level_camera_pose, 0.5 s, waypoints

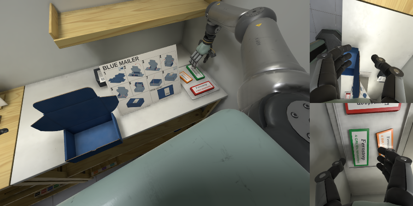R 301 567 677, -2 100 -1, -91 -2 -42, 80, tips 0 -49 145, 23 48 147, 0 48 147, -23 47 147. L -544 394 157, 0 100 6, -51 -5 86, 49, tips 0 34 145, 23 -33 146, 0 -33 146, -23 -33 146. Base. Head -29 58. Camera 669, 0 85 53, 100 0 0
R575642419498600499409498458080t500500500i500500500m500500500r500500500 L364599289500600506449495586049t500500500i500500500m500500500r500500500 B500500500 E500500

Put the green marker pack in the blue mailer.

R574641422498600499408498460080 L364599289501600506449495586050t500499500i500499500
